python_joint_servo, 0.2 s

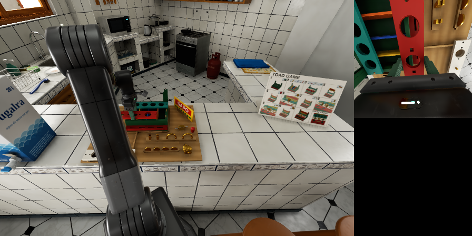R joints 11 38 79 0 62 -70, 565 -161 140, 0 0 -100, -86 51 0, 57. Torso joints 538. Base. Head -32 42. Camera -97 -45 675, 63 -39 -67, -53 -85 0
arm.servo_j([0.186, 0.672, 1.380, 0.002, 1.087, -1.222])
arm.gripper.move(0.057)
torso.move(0.538)
base.move(0.000, 0.000, 0.000)
head.move(-0.555, 0.734)

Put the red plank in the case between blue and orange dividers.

arm.servo_j([0.279, 0.710, 1.326, 0.000, 1.103, -1.314])
arm.gripper.move(0.047)
